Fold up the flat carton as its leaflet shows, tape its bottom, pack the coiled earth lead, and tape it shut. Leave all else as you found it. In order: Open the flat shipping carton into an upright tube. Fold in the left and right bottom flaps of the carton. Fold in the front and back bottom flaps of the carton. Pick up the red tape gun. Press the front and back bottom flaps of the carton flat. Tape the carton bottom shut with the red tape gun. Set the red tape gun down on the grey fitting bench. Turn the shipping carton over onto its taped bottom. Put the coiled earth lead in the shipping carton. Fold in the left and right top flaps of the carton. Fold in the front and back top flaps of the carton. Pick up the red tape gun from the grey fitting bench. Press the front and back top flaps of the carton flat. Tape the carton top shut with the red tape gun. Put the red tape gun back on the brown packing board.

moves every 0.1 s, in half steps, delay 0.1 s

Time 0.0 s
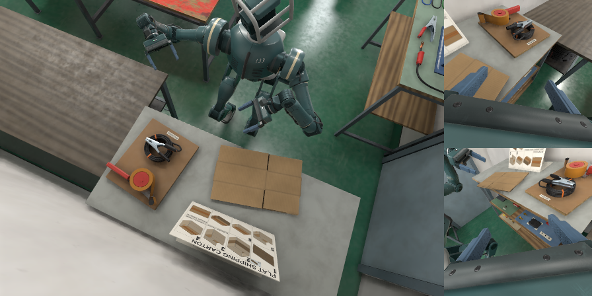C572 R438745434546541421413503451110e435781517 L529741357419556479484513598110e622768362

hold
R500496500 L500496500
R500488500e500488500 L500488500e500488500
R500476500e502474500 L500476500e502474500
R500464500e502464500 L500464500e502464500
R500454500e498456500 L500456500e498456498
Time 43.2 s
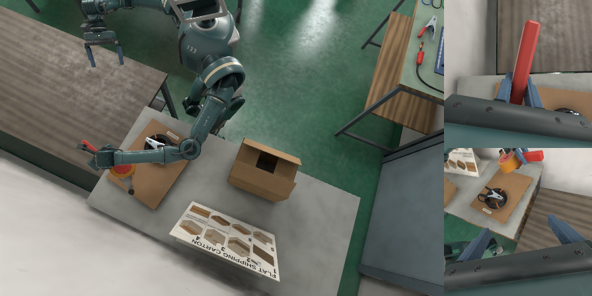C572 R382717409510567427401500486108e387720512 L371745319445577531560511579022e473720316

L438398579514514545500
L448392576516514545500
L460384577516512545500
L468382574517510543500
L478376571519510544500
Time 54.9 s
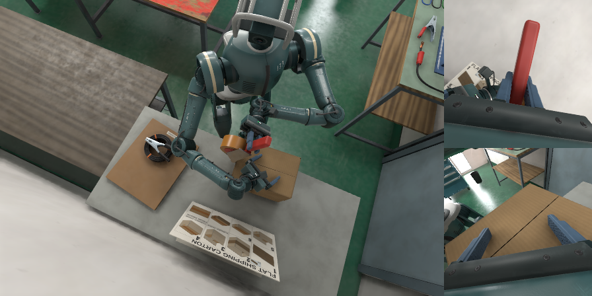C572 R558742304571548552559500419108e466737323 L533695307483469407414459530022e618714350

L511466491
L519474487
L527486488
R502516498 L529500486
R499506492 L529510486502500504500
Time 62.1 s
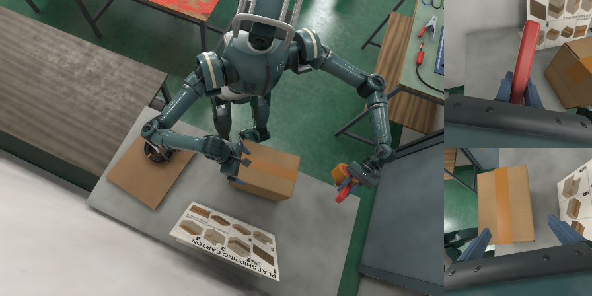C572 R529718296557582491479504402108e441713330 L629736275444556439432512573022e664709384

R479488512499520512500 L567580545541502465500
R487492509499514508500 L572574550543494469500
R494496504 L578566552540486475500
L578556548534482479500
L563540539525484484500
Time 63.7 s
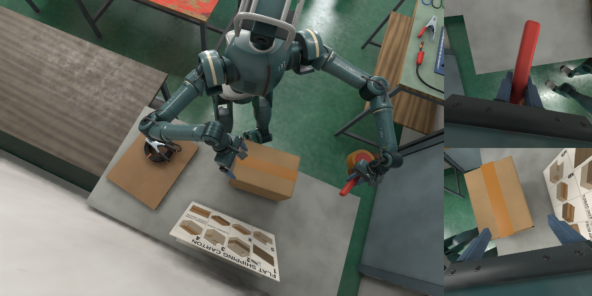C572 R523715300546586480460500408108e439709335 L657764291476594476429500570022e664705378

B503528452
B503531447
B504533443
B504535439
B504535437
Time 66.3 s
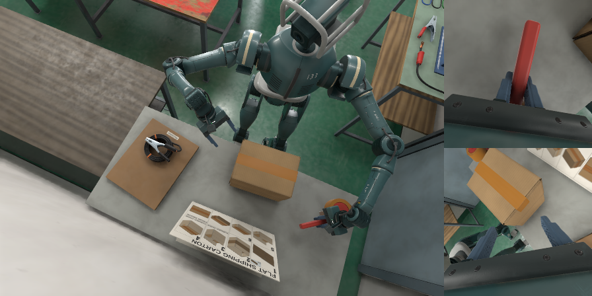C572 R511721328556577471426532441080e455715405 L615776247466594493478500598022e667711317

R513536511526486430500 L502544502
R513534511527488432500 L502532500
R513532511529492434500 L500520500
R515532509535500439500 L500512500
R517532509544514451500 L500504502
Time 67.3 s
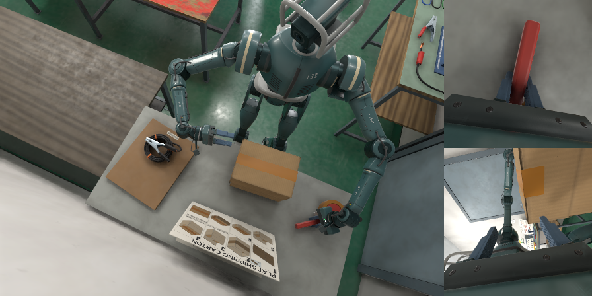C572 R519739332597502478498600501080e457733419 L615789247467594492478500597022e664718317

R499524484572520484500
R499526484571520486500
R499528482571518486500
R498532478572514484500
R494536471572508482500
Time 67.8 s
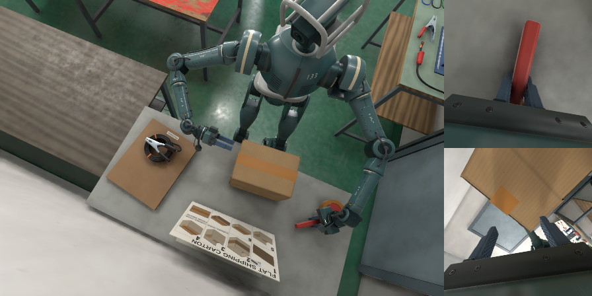C572 R519747328592508461519576562080e456729422 L615789247467594492478500597022e664718317

R495540467572504482500
R497540466572502482500
R499538468568502481500
R498528476553502484500
R499520484537500489500
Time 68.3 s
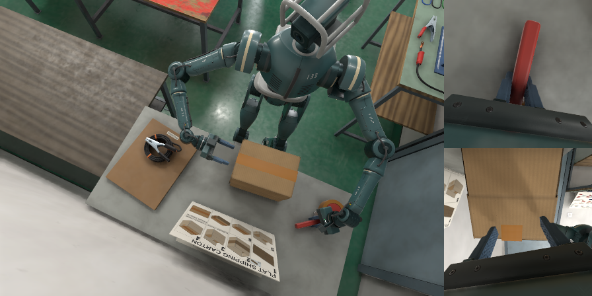C572 R518757319593516466531518593080e457731411 L615789247467594492478500597022e664718317

R499510492518500495500
hold
hold
L502502500500502500540
L502502500500502500540
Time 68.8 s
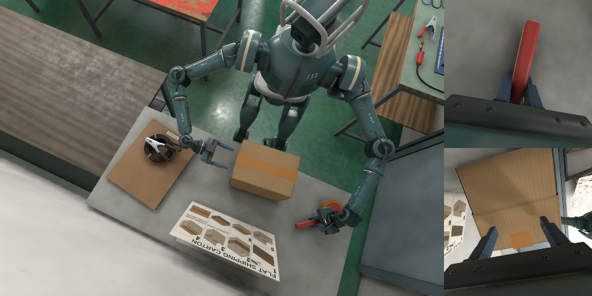C572 R518760317593517469532500595080e458732407 L615789247467594492478500597022e664718317

L500500500500500500540
L498500500500500500540
L500500500500500500539
hold
hold
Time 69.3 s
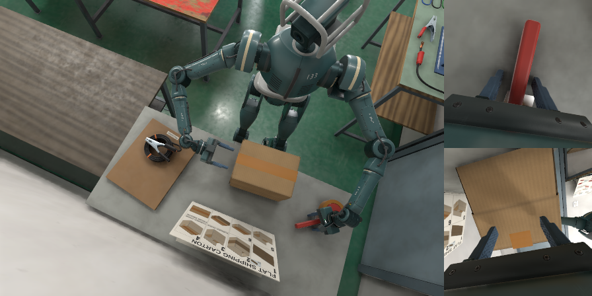C572 R518760317593517469532500595080e458732407 L615789247467594492478500598060e664718317

hold
hold
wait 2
L500498500
L502494500
L508476503
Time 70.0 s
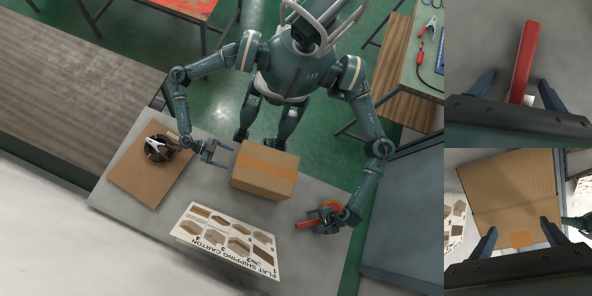C572 R518760317593517469532500595080e458732407 L615789247467594492478500598081e664718317

L515456507502500500500
L521426520508500505500
L515404537517500513500
L499398566536500527500
L478406595551500536500
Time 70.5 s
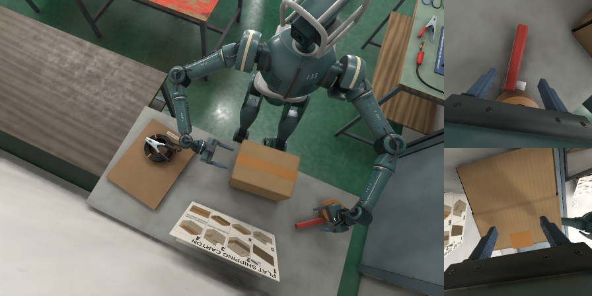C572 R518760317593517469532500595080e458732407 L619774252462593498478494597081e672711319

L467408610561500543500e531494514
L465406614564502547500
L465404614564502547500
L467406612567500545500
L470412604567498543500
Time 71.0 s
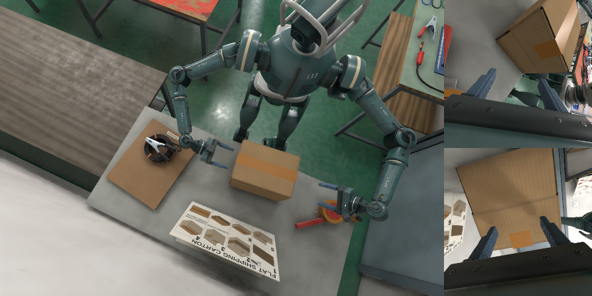C572 R518760317593517469532500595080e458732407 L612751277434566537490444582081e682710325

L473426592565492537500
L477460568568482523500
L480494545570474508500e536512533
Re498494498 L484518525571468494500e534508533
L485526513569468485500
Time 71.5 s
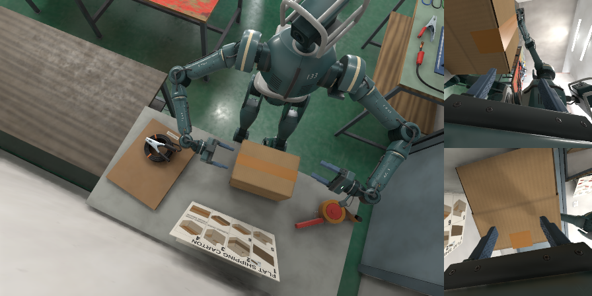C572 R518760317593517469532500595080e458732407 L605734301415510552506405530081e693716334

L488530503568472479500
L491530493566474473500
R500500500 L491526487567476469500
L491526487567480467500
L489528483569482467500
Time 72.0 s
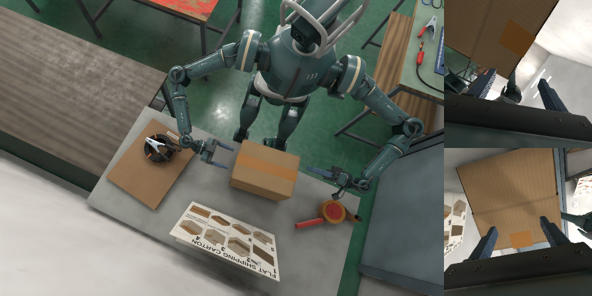C572 R518760317593517469532500595080e458731407 L601742301405503530486407465081e698716340

L489532481569486467500
L486538477571492469500e476494472
L482540472570496471500e465492461
L482542471570496471500
L484538473566498471500
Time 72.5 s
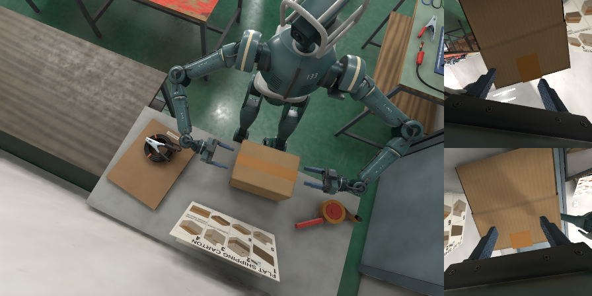C572 R518760317593517469532500595080e458731407 L598751296404513526471455415081e694715335

L488530479552500478500
L489522485537500485500
L494510494519498493500
hold
L500500500500500500500
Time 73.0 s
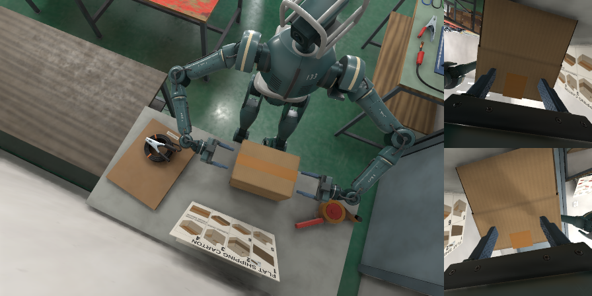C572 R518760317593517469532500595080e458731407 L594758290407517532468500405081e685715328

hold
hold
R511508493 L486506505
R521514486 L471512510
R525512486 L465514509
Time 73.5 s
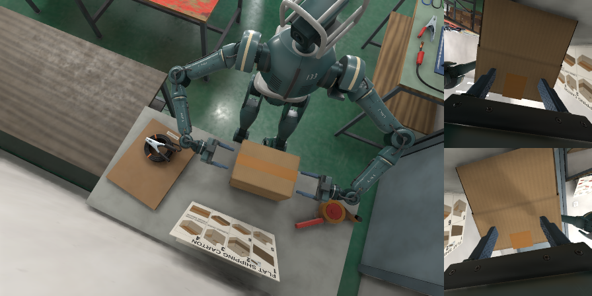C572 R519760317593517469532500595080e458732406 L593758291407517532468500405081e685716327

R523508490 L469510508
R517504493 L477504506
R510502495 L488500505
L492500505
hold
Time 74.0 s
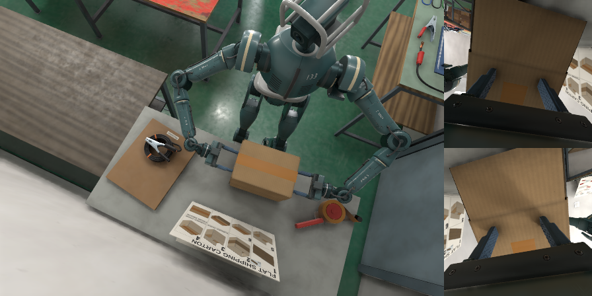C572 R523762314593517469532500595080e460734403 L587760292406517531469500405081e682717326

hold
R510490499 L492488505
R510476497498500500500 L490476505498502500500
R510462497484500503500 L490462503485502507500
R510456497467498505500 L488456503473502516500
R510458497453498506500 L488458503458504523500
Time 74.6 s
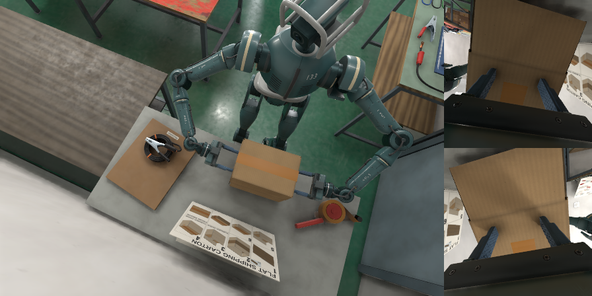C572 R523758314593517468532505595080e459732404 L587756292406517530469495405081e684716327

R512464499439496509500 L488462505448506528500
R514474503433496511500 L489472511441508531500e506510506
R515482507431494513500 L491482515437508533500
R515492511431492513500 L493494517437510533500
R517500513431490513500 L492502519437512531500
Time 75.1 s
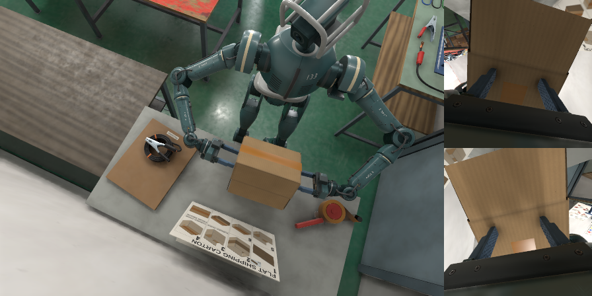C572 R523750314593507463527556578080e459736408 L587748292404507527474444421081e687718329

R517504513431490515500 L492502519436512529500
R515502513432488517500 L494500520436514529500
R515500511432488519500 L495500518436514527500
R513500509434488521500 L493502515436514525500
R512502505432488523500 L491502511434516525500e481510490
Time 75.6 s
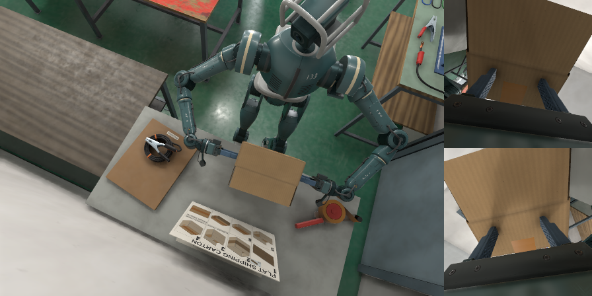C572 R524750318595499470511595530080e463743409 L588748295406499535490405470080e686725330

R510506501434486523500 L489506507434516523500e477506486
R508512497434486525500 L488510503432516521500
R509516493436488527500 L488514499432514519500
R507516491436488529500 L486516495432514519500
R507518489437488531500 L485518491432514517500
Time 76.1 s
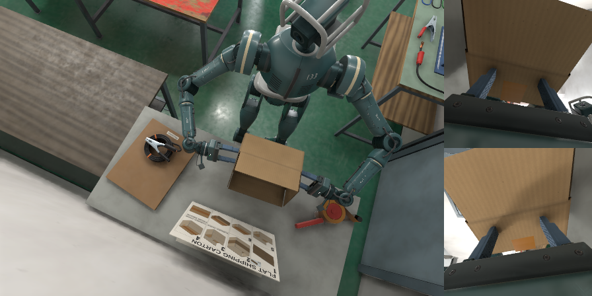C572 R524752318598504479490595469080e466747404 L588751295411504545511405531081e681728328

R505520484437490531500 L485520491430512517500
R505520484437492533500 L485522491430510517500
R505524486437492533500 L485526493431510515500e492498495
R505530488439494533500 L484530495431508513500
R507540493439496533500 L486536499433506513500
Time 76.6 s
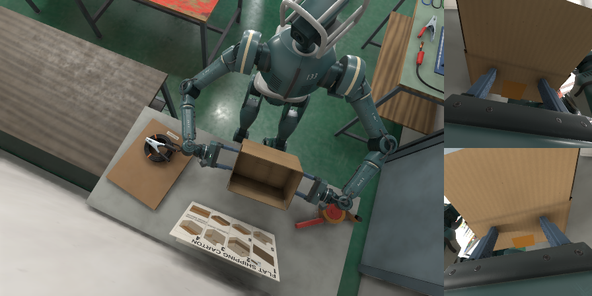C572 R523758315596520480472555422080e468748401 L587757291413520545528445579081e677729326

R510542495443498534500 L488542503435506513500
R512538499452498528500 L489538507445504512500
R512534501460500521500 L489534509455502508500
R512532501477500512500 L489532509473502506500
R510532499 L489532509
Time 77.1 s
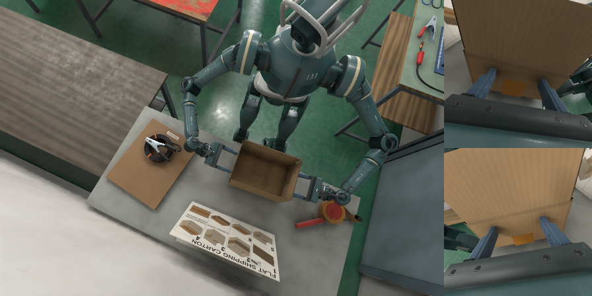C572 R522768315589534469466504406080e468751406 L587767290412534533534496594081e681732329

R510530497 L489528507
R508522499 L492520505
R494508504 L506508500
R479500510 L522504496
R477498508 L523500492
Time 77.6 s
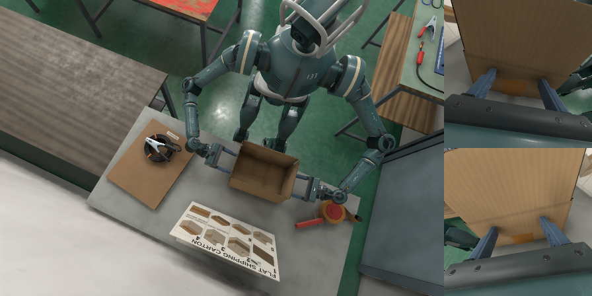C572 R522774315588534468466500406080e469752407 L587772291412534532534500594081e680735330

hold
R498500500
hold
R498498500500500502476 L502496500500500498512
R496490502502502506500 L506480498
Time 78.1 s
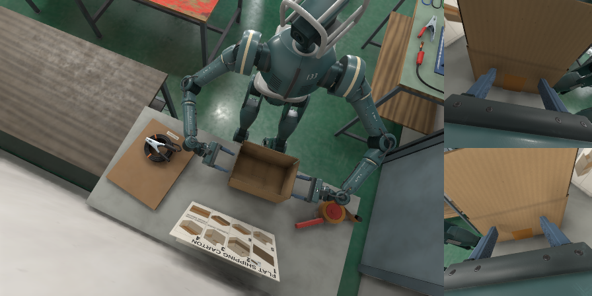C572 R519774316588534468466500406080e469752409 L590772290412534532534500594081e681734330

R492478503503504514500 L511460493498500496500
R486462505506508523500 L511438483497500492500e511458491
R477454506508508529500 L511424469495500488500
R457458511509508533500 L502424448493500483500
R434470517509510533500 L495436433494500479500
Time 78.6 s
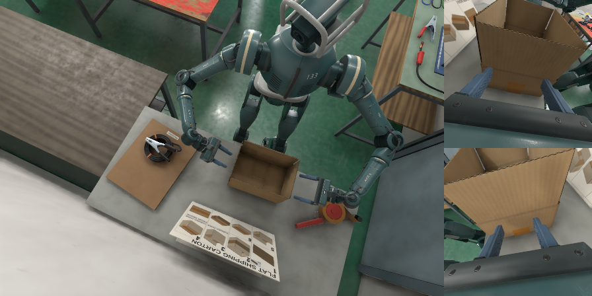C572 R516766317580549465461498408056e463743410 L592760286414540531534500594093e683726329

R414480521508510531500 L493452439493500481500
R402488526508508529500 L494466455495498488500
R398490526510508529500 L498482478496498494500
R398490526510508529500 L498494494498500498500
R395488528508508531500
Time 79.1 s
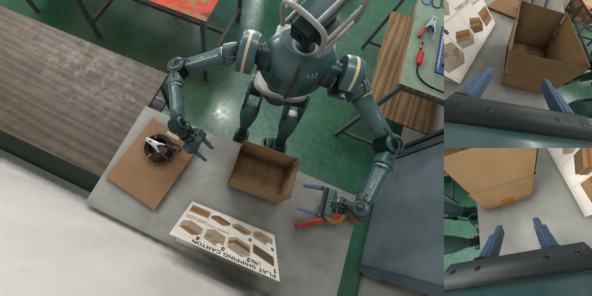C572 R490761323557575465455493411056e456730417 L591748273420553528534500594093e674718321

R395488528508508531500 L500502500
R395488528510508529500
R395488528510508529500
R395488528510508531500
R395488528508508531500
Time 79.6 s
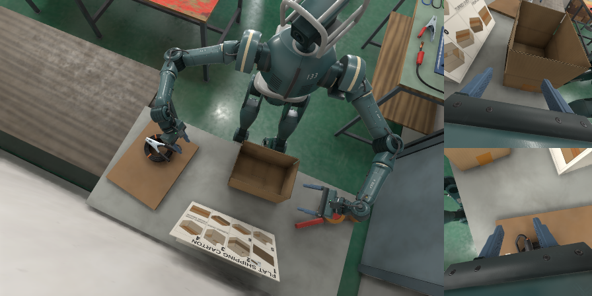C572 R464758330534588468451487414056e454721422 L591748273420553529534500594093e674718321

R395488528508510531500
R395486530510510531500
R397484528508508531500
R402486526508508529500
R420490522506508523500
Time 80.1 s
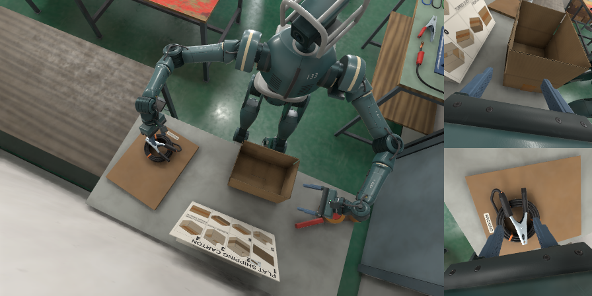C572 R435754338505596473449479416056e453716424 L591748273420553529534500594093e674718321

R443492516505504516500
R471496508503502510500
R492498501
hold
hold
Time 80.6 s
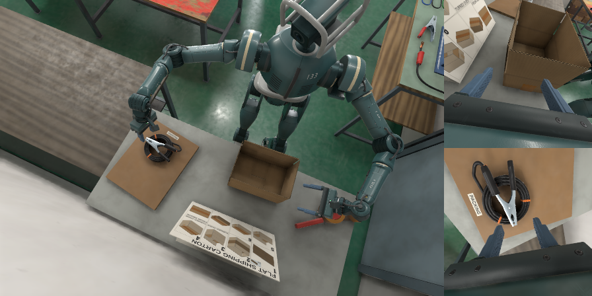C572 R422752342491597477449476417056e453715423 L591748273420553529534500594093e674718321

Re500494504
Re498484504
R500500500e498478506
Re498480504
Re498480504
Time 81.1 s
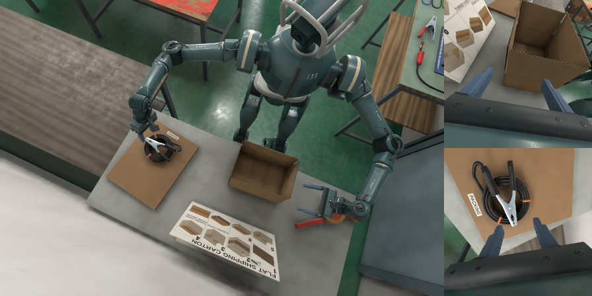C572 R422752342491597477449476417056e452713424 L591748273420553529534500594093e674718321

hold
Re498486504
R500502500
Re498484504
hold
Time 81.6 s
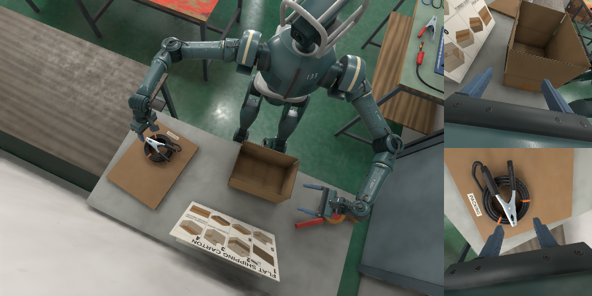C572 R422752342491597477449476417056e452709425 L591748273420553529534500594093e674718321

hold
hold
hold
R504512498504500494500
R508528495509500487500
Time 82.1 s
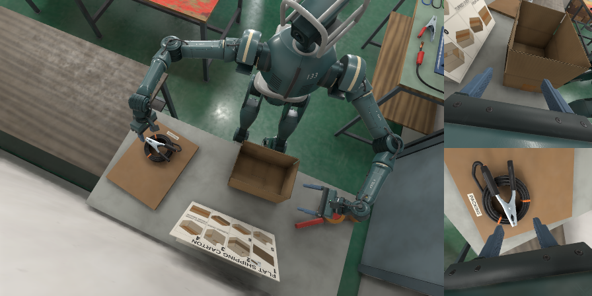C572 R422753342491597477449476417056e452707425 L591748273420553529534500594093e674718321

R511548489516500479500
R513560487518500475500e502508444
R513562489516500479500e504508448
R511554491511500485500e505514458
R508552495e504520476
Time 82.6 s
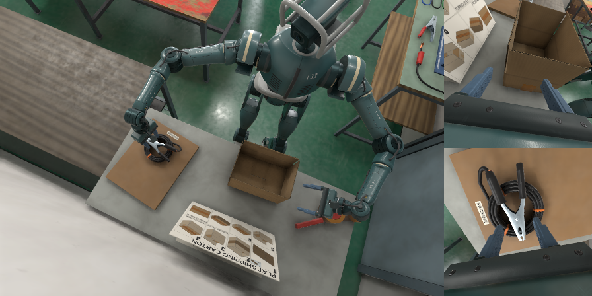C572 R425765339508599490446496416056e453710413 L591748273420553529534500594093e674718321

R506548494502500498500
R506544496
R506542496
R504534496
R502524498
